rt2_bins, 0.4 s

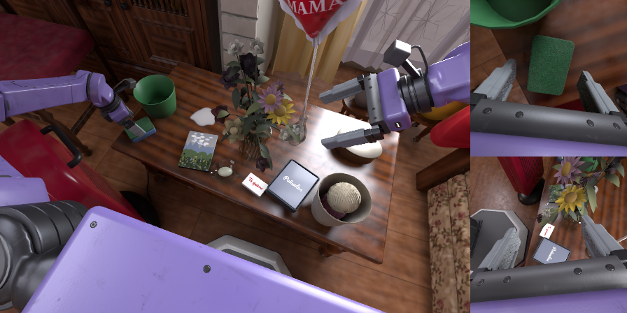R 436 -61 731, -11 74 -67, 97 23 9, 94. L 463 522 425, 18 -12 -98, -58 -82 0, 94. Camera 111 21 1099, 45 15 -88, 33 -95 0

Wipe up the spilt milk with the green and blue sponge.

0 128 128 128 128 128 128 0 130 126 112 127 127 128 0
